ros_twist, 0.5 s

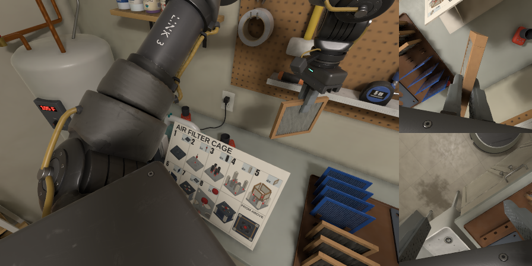R 345 -390 1238, 0 0 -100, 0 100 0, 110. L 582 242 1289, 0 0 -100, 39 92 0, 11. Base. Head 54 43. Camera 99 66 1587, 43 59 -68, 81 -59 0

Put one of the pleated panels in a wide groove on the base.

right_twist: {linear: {x: 0.001, y: 0.002, z: 0.000}, angular: {x: 0.00, y: 0.00, z: 0.00}}
right_gripper: {position: 0.110}
left_twist: {linear: {x: 0.001, y: 0.001, z: 0.000}, angular: {x: 0.00, y: 0.00, z: 0.00}}
left_gripper: {position: 0.000}
cmd_vel: {linear: {x: 0.000, y: 0.000}, angular: {z: 0.617}}
head: {pan: 0.00, tilt: 0.00}
